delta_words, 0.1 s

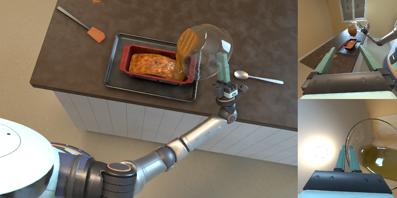R 288 815 472, -25 -74 62, -49 66 58, 10. L -420 761 427, 94 16 29, 29 3 -96, 80. Camera 1995, 6 93 36, 100 -6 0

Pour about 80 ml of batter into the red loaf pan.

R right 5 down 1 near 1 tipaway 2 tipleft 4 close 10 L left 1 near 1 tipaway 0
